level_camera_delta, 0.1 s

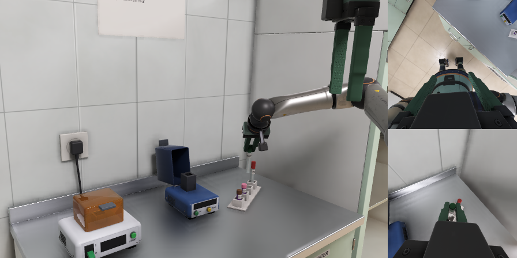R 202 323 1135, -2 71 70, 100 1 2, 15. L 225 48 506, 0 100 0, 13 0 99, 80. Camera 494, 1 22 97, 100 -3 0

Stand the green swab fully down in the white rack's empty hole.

R502510501500503499497 L500500500
